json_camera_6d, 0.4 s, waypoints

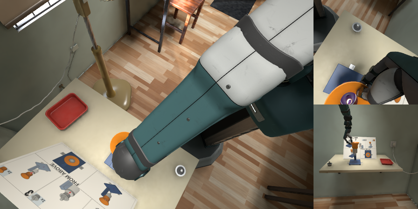R -86 164 545, -49 -12 86, 46 81 37, 0, tips 15 41 123, 20 54 125, 4 54 125. Base. Camera 787, 11 -39 -92
{"arm": {"position": [-0.086, 0.164, 0.545], "rotation": [0.741, -0.580, 0.339, 0.462, 0.806, 0.371], "gripper": 0.000, "thumb": [0.015, 0.041, 0.123], "index": [0.020, 0.054, 0.125], "middle": [0.004, 0.054, 0.125]}, "base": [0.000, 0.000, 0.000]}

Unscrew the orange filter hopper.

{"arm": {"position": [-0.076, 0.136, 0.558], "rotation": [-0.042, -0.921, 0.387, 0.730, 0.236, 0.641], "gripper": 0.000, "thumb": [0.017, 0.056, 0.117], "index": [0.020, 0.042, 0.120], "middle": [0.005, 0.048, 0.123]}, "base": [0.000, 0.000, 0.000]}
